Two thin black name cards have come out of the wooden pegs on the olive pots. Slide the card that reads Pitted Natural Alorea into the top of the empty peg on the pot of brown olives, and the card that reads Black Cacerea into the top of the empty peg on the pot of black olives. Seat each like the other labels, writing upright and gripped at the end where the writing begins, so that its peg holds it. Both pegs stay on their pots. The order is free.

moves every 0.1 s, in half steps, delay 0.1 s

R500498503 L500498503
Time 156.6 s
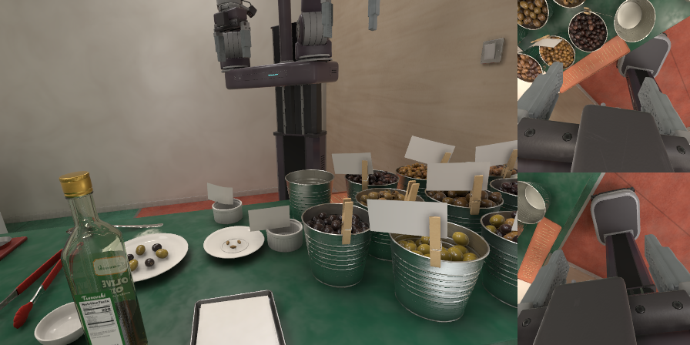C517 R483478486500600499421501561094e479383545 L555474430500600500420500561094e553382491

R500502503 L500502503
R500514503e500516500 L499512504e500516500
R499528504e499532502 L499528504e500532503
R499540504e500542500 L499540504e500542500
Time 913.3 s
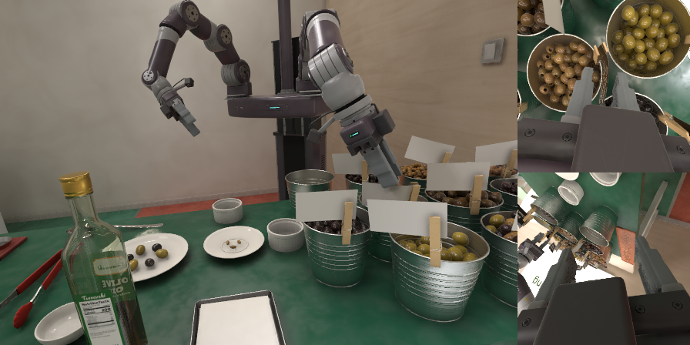C517 R446528479559568456494558581072e439434537 L560546374546588486445516418030e541469446

hold
hold
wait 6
L497502503500498497500
L497508503497496495500
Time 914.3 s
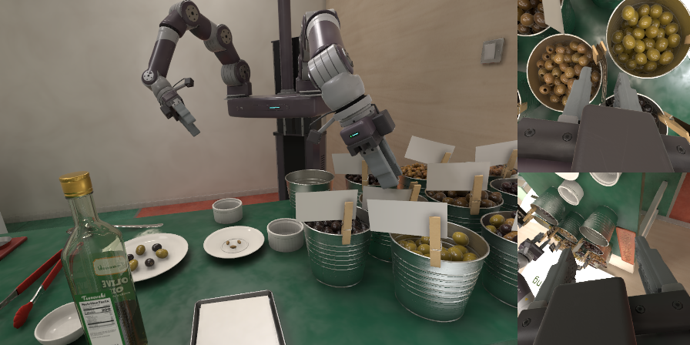C517 R446528479559568456494558581072e439434537 L560546374546588486445516418030e541469446

L497512503497494492500
L497514503498494493500
L499514504500496494500
L500514506
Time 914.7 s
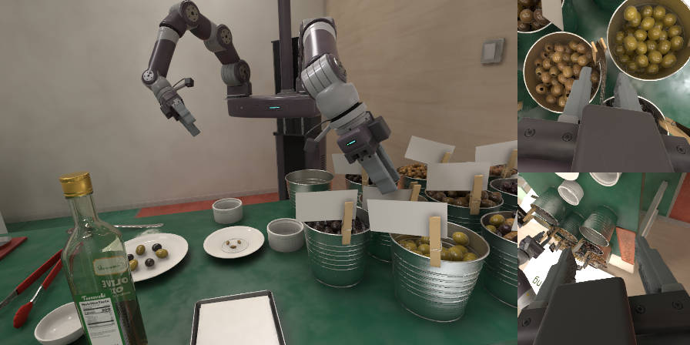C517 R446528479559568456494558581072e439434537 L560549374551585487449517416030e539474446

L502514507498500499500
L500512506
L500506506
hold
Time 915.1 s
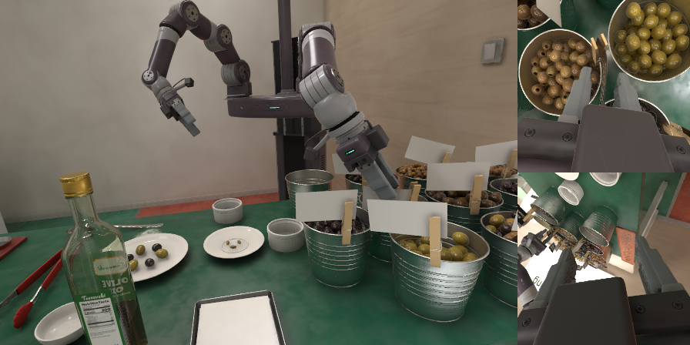C517 R446528479559568456494558581072e439434537 L560552375552584487450518415030e539476445

hold
hold
hold
L500498503500500500470
hold
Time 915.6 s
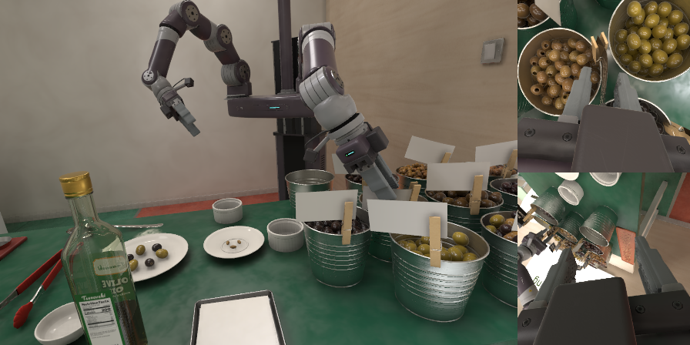C517 R446528479559568456494558581072e439434537 L560553375552584487450518415030e539476445

hold
hold
hold
hold
hold
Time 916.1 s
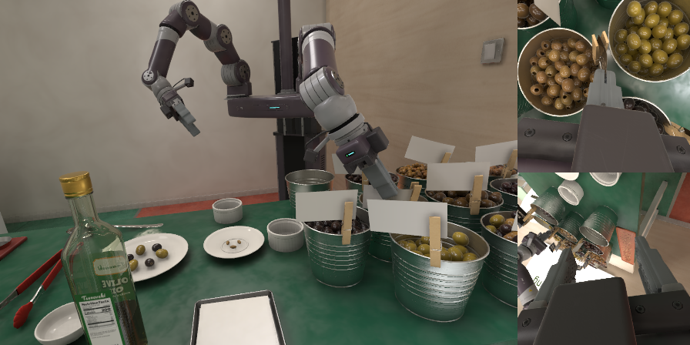C517 R446528479559568456494558581072e439434537 L560553375552584487450518415001e539477445

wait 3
L502494504499502502500
L500492506499506504500
L500490506499506504500
L500490506499506504500
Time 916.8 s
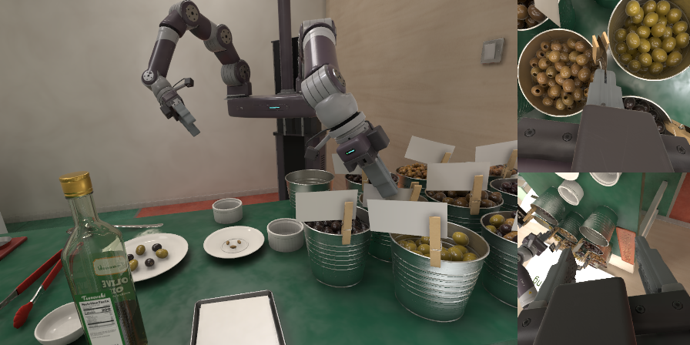C517 R446528479559568456494558581072e439434537 L560552375550585485447516417001e539474446

L500494506
hold
hold
hold
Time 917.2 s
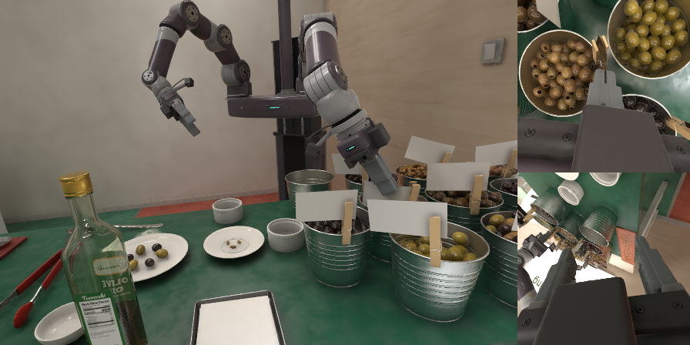C517 R446528479559568456494558581072e439434537 L560552375549586484445515418001e540471446

hold
hold
L500494503502502501500
L500492503500502503500
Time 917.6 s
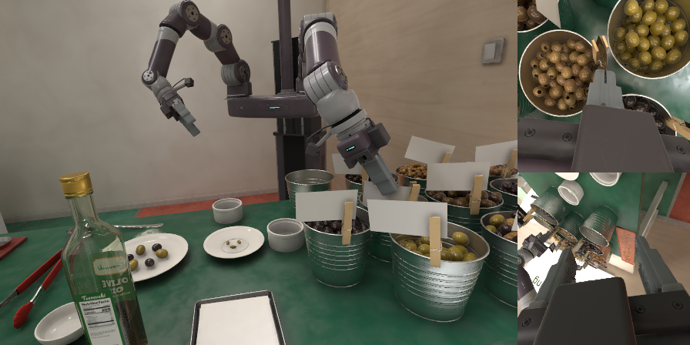C517 R446528479559568456494558581072e439434537 L560551375548586484445516418001e540471446

L500490503499502502500
L502490504499502502500
hold
hold
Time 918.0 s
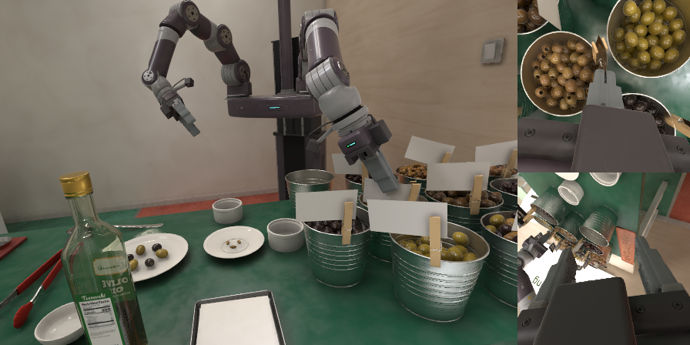C517 R446528479559568456494558581072e439434537 L560550375547587483444514419001e541469447

hold
hold
hold
L500494503
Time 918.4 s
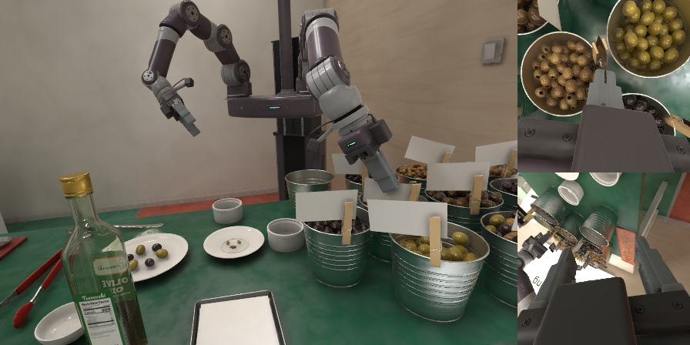C517 R446528479559568456494558581072e439434537 L560550375547587483444514419001e541468447

L499490502
hold
hold
hold
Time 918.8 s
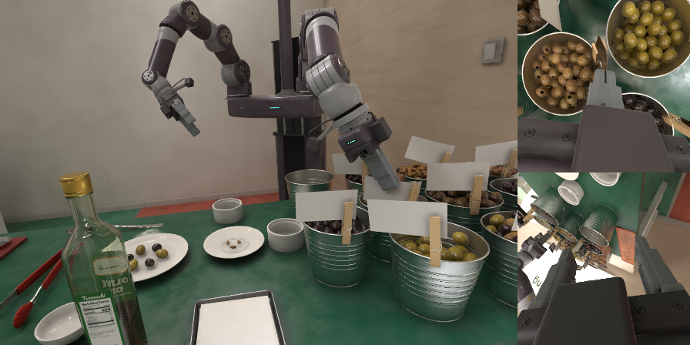C517 R446528479559568456494558581072e439434537 L560549375547587483444514419001e541468447

L500496503
hold
hold
hold
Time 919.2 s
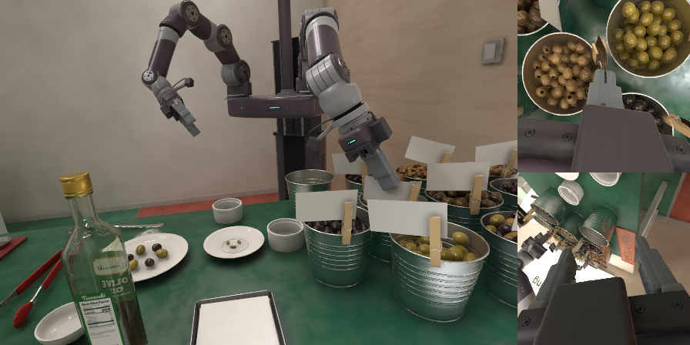C517 R446528479559568456494558581072e439434537 L560549375547587483444514419001e541468447

hold
L500494503500502500500
L500492503
L500492503
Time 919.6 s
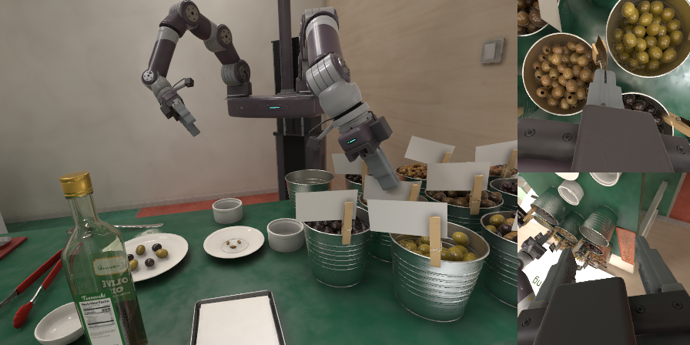C517 R446528479559568456494558581072e439434537 L560549375547587483443515419001e541468447

hold
hold
hold
hold
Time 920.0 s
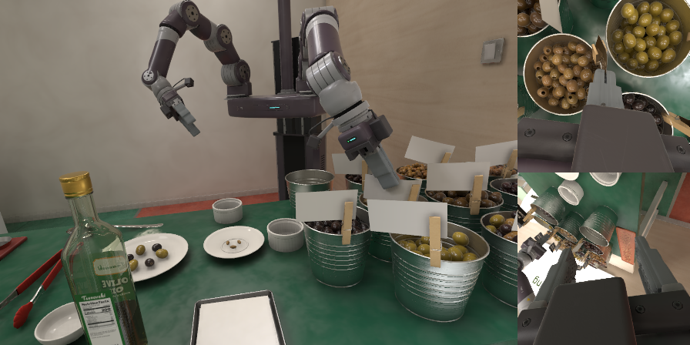C517 R446528479559568456494558581072e439434537 L560548375547587483443515419001e541467447

L500496503
L499494502
hold
L499496504
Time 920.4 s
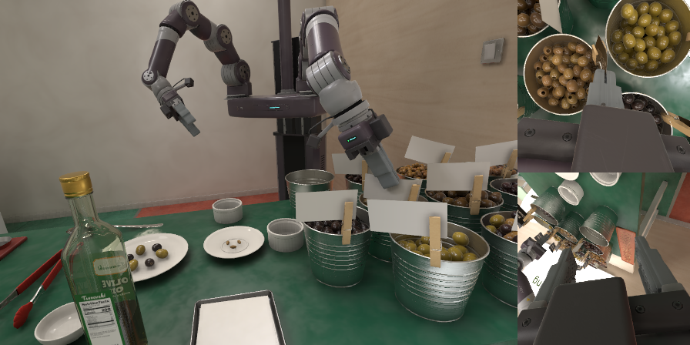C517 R446528479559568456494558581072e439434537 L560548375547587483443515419001e541467447

hold
L500496503
hold
hold
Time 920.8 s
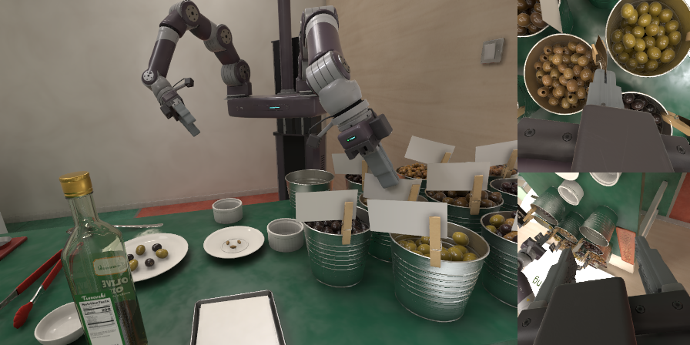C517 R446528479559568456494558581072e439434537 L560548375547587483443515419001e541467447

L499496504502504501500
L500496506500506503500
hold
hold
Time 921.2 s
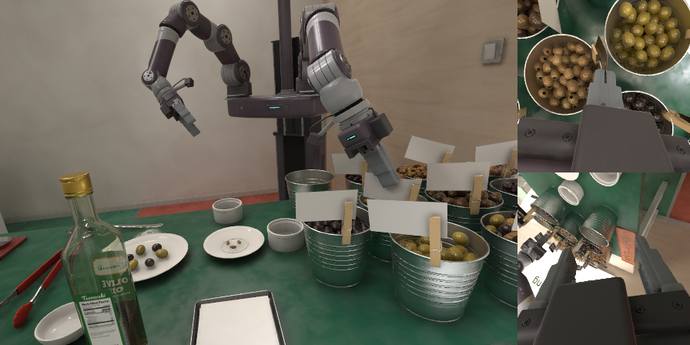C517 R446528479559568456494558581072e439434537 L560547375545587482441514421001e541466447

hold
hold
hold
hold
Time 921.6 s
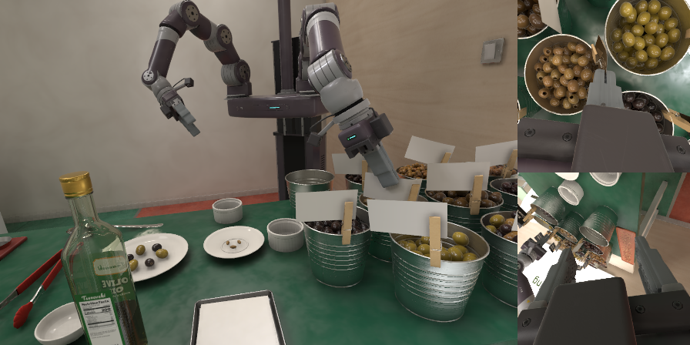C517 R446528479559568456494558581072e439434537 L560548375545587482441514421001e541465447

hold
hold
hold
hold
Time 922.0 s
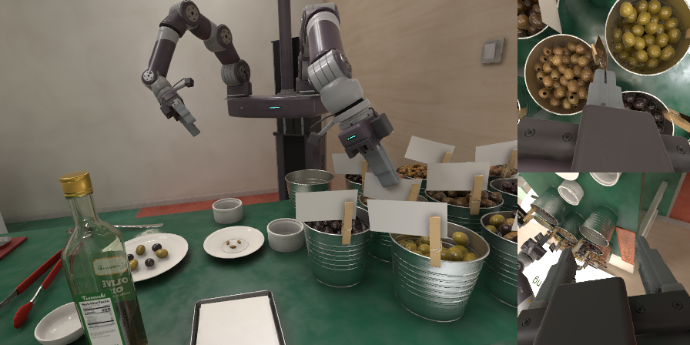C517 R446528479559568456494558581072e439434537 L560548375545587482441514421001e541465447

hold
L499498502
L497498503500498500500
L496498502501496498500
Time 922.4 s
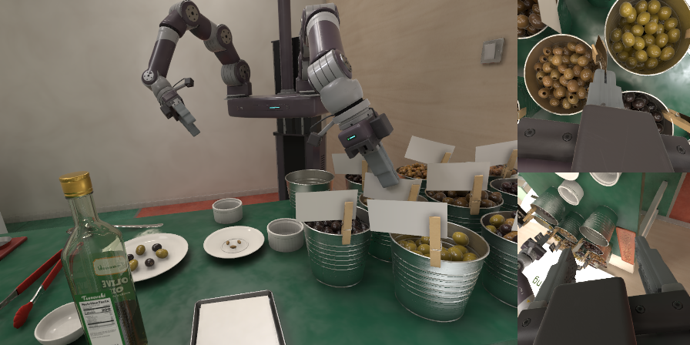C517 R446528479559568456494558581072e439434537 L560548375545587482441514421001e541466447

hold
L499498502498498499500
hold
hold
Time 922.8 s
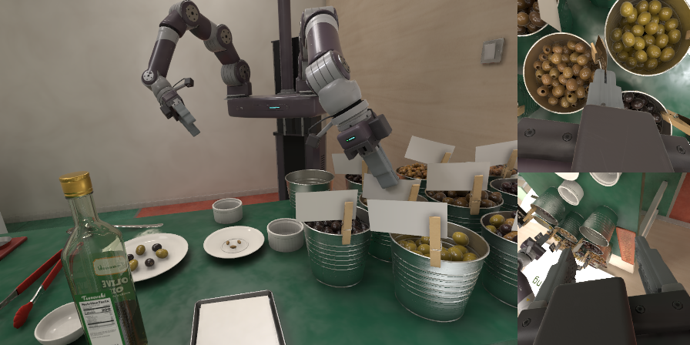C517 R446528479559568456494558581072e439434537 L560548375546587483443515419001e541467447

hold
hold
L497496503
L496496505500502500500
L496498505
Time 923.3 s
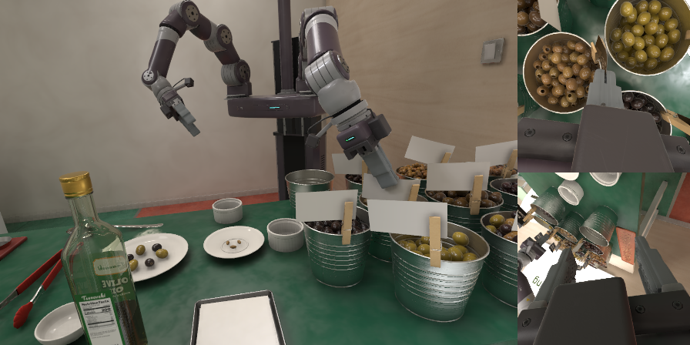C517 R446528479559568456494558581072e439434537 L559548375546587483443515419001e541467447

L496498505
hold
hold
hold
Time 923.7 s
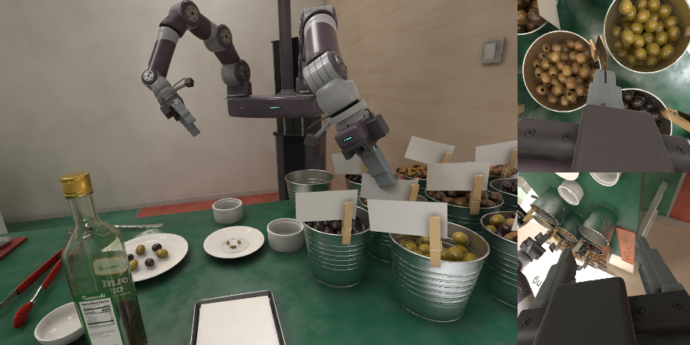C517 R446528479559568456494558581072e439434537 L559548375546587482442515420001e540467447

hold
hold
L497496503
L495498503499502502500
L495498503
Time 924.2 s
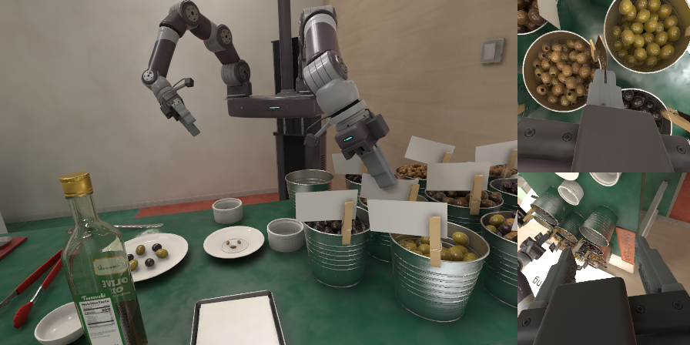C517 R446528479559568456494558581072e439434537 L559548375546587482442515420001e540467447

L496496505
hold
L499498504
hold
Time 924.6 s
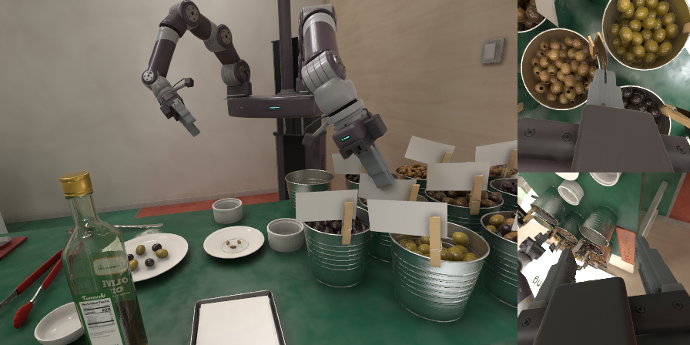C517 R446528479559568456494558581072e439434537 L558548375546587482441514420001e540466447

hold
hold
L500494503500502500500
L500490503
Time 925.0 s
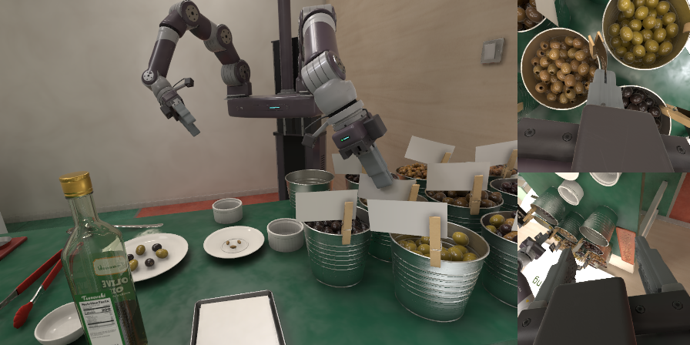C517 R446528479559568456494558581072e439434537 L558548375546587482441514420001e540466447

hold
hold
L500496503
hold
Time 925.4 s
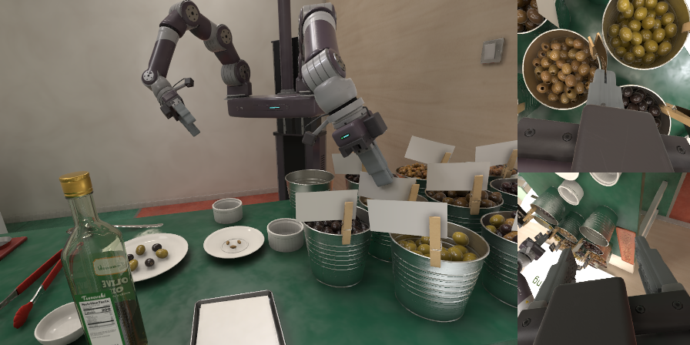C517 R446528479559568456494558581072e439434537 L558547375545587481440514421001e540465448

hold
hold
hold
L500494503
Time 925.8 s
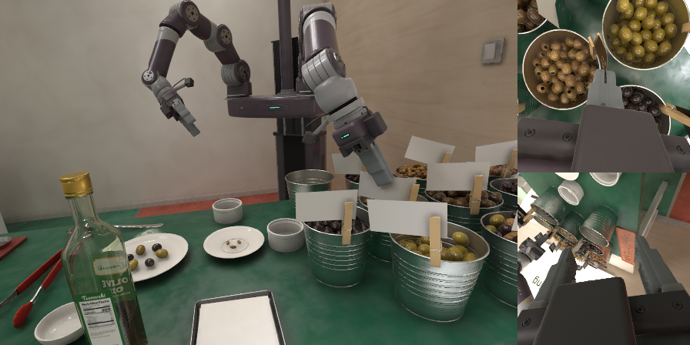C517 R446528479559568456494558581072e439434537 L558547375545587481440514421001e540465448

L500492503500502500500
L500490503
L500492503
L500494503
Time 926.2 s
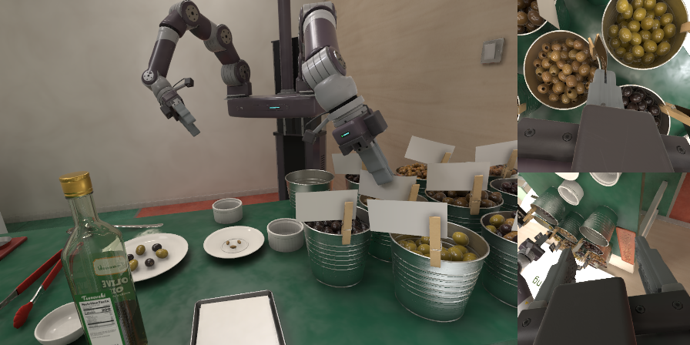C517 R446528479559568456494558581072e439434537 L558546375545587481440514421001e540464448

hold
hold
hold
hold
L500494503
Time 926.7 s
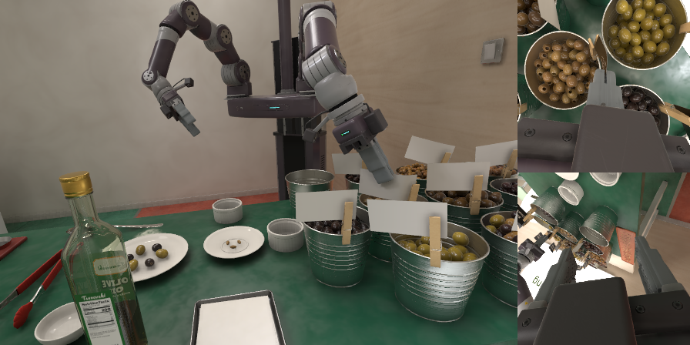C517 R446528479559568456494558581072e439434537 L558545375545587481440514421001e540464448

L500490503500502500500
L500488503
L500488503
L502488501
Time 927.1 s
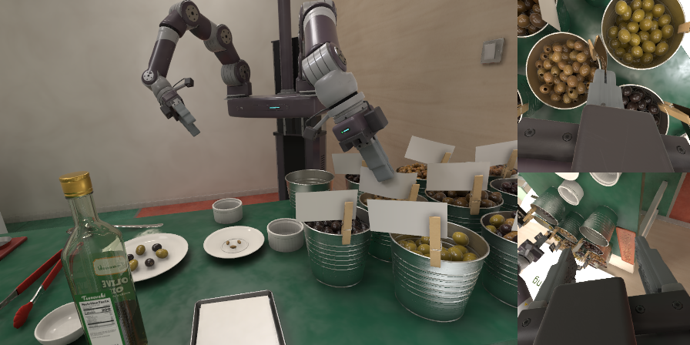C517 R446528479559568456494558581072e439434537 L558544375545587481439514422001e540463448

L502490501
L500492503
hold
hold
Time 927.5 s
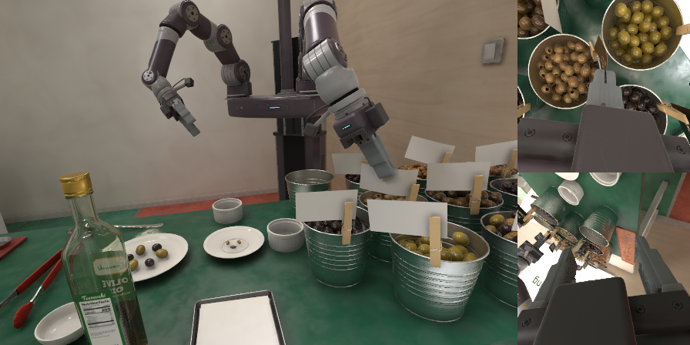C517 R446528479559568456494558581072e439434537 L558543375545587481439514422001e540462448

hold
hold
L503498503
L506498500
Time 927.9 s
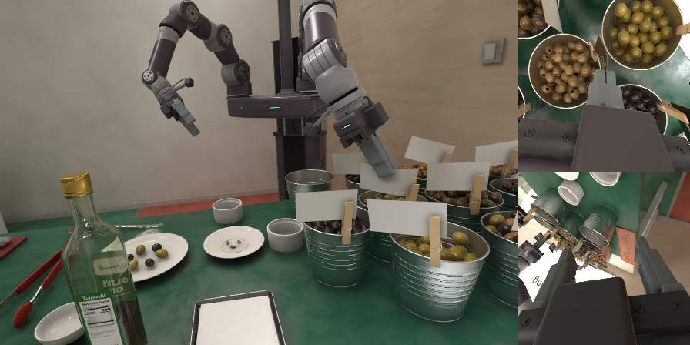C517 R446528479559568456494558581072e439434537 L558543375545587481439514422001e540462448

hold
hold
hold
hold
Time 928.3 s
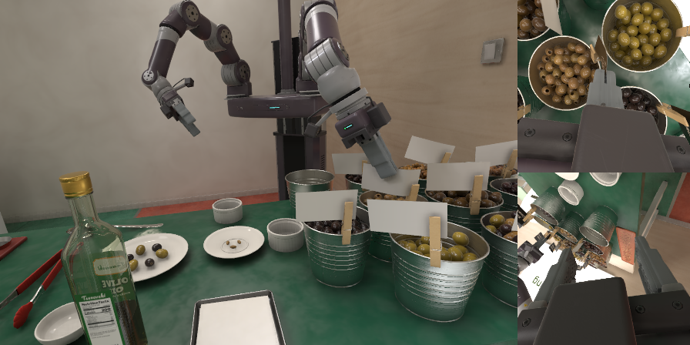C517 R446528479559568456494558581072e439434537 L559543375545587481439514422001e541463448

hold
L505496504
L507496504500502500500
L507496504
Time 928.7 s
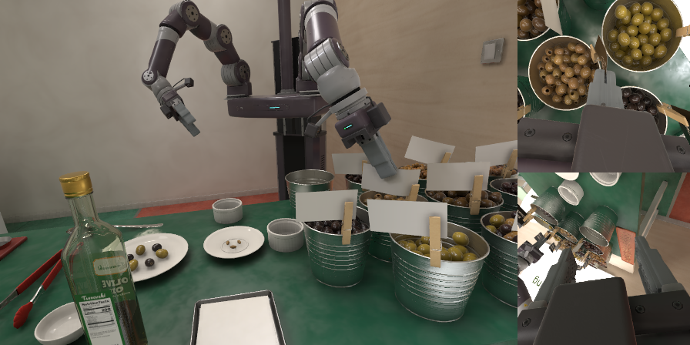C517 R446528479559568456494558581072e439434537 L559543375545587481439514422001e541463448

L506496502
hold
L503498503
hold
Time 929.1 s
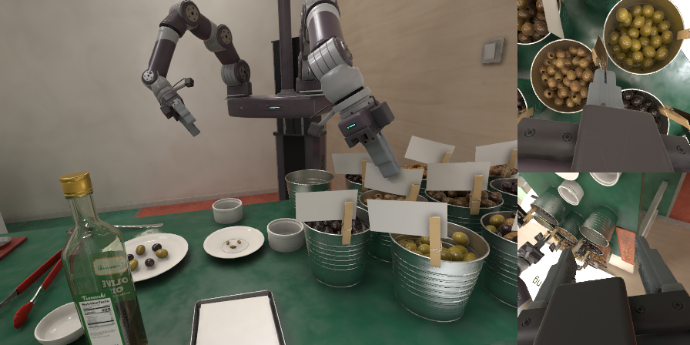C517 R446528479559568456494558581072e439434537 L560543375545587481438514423001e542462448

hold
hold
L499500504
L499504504
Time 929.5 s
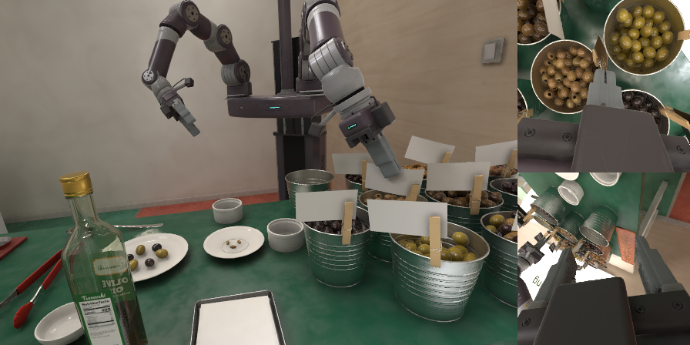C517 R446528479559568456494558581072e439434537 L561543375545587481438514422001e542462448

L499502504
hold
hold
hold
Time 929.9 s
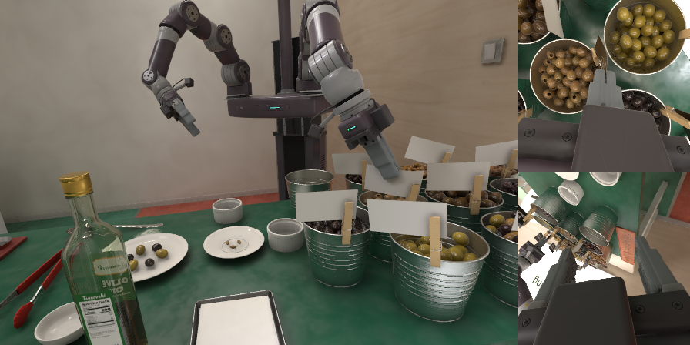C517 R446528479559568456494558581072e439434537 L560544375545587481438514422001e542462448

hold
L500500503
L499502504
L499502504
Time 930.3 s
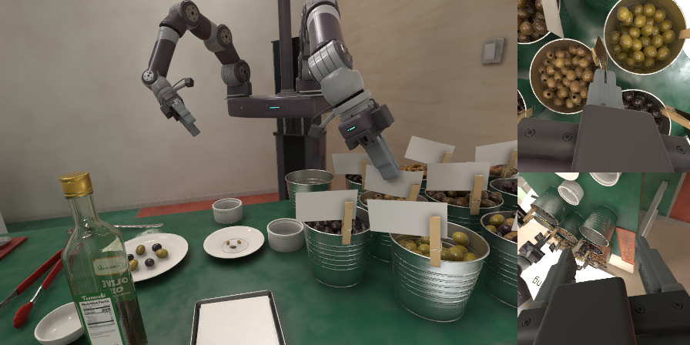C517 R446528479559568456494558581072e439434537 L560544375545587481438514422001e542463448

hold
hold
hold
hold
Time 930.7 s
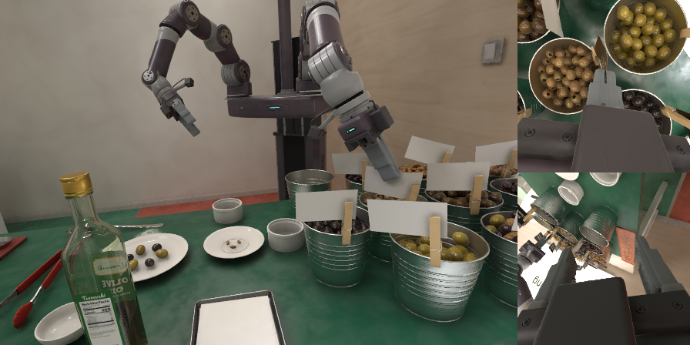C517 R446528479559568456494558581072e439434537 L560544375545587481438514422001e542463448

L500498503
L500500503
hold
hold
